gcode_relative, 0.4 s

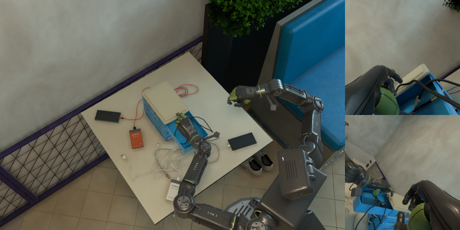R 460 -214 334, 42 40 -81, 59 56 58, 8, tips 18 31 106, 18 64 107, 6 43 74, -10 40 66, -21 39 59. L 640 -44 208, 72 -21 -67, -63 20 -75, 46, tips 16 -5 124, 15 -89 125, 7 -43 73, -10 -41 63, -21 -39 59. Base. Camera 83 658 1812, 33 -38 -86, -78 -63 -2

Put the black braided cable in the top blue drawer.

T2 G91 G1 X-3.9 Y1.5 Z1.1 A0.0 B0.0 C0.0 S48.5
T2 M100 (thumb) -1.1 0.2 0.2
T2 M100 (ring) 0.1 0.0 2.1
